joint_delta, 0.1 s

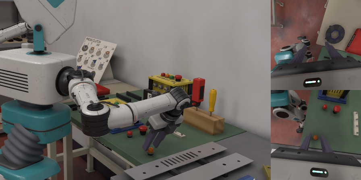R joints 97 136 -91 112 -63 96 -90, 155 -491 38, 18 47 -86, 93 -36 0, 40. L joints 110 71 -76 125 115 -112 -28, 316 299 168, 0 0 -100, 100 4 0, 84. Torso joints 285. Base. Camera -907 -1059 598, 82 50 -27, 53 -85 3

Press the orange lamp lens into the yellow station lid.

R501502485501492488494500
